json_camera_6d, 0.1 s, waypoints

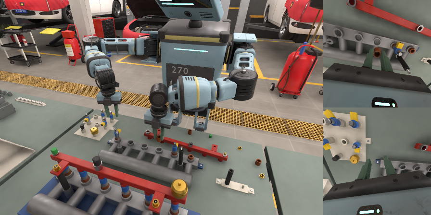R -257 35 880, 0 85 53, 100 0 -1, 36. L -12 127 740, -1 84 54, 95 18 -27, 21. Base. Camera 1486, 0 -84 -54
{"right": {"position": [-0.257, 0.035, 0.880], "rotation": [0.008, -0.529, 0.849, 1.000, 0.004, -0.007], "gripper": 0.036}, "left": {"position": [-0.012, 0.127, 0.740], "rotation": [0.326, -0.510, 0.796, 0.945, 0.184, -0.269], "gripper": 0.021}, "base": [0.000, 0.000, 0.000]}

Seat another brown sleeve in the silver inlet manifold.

{"right": {"position": [-0.305, 0.033, 0.913], "rotation": [0.242, -0.518, 0.820, 0.970, 0.133, -0.203], "gripper": 0.036}, "left": {"position": [-0.013, 0.153, 0.758], "rotation": [0.327, -0.507, 0.798, 0.945, 0.182, -0.271], "gripper": 0.000}, "base": [0.000, 0.000, 0.000]}
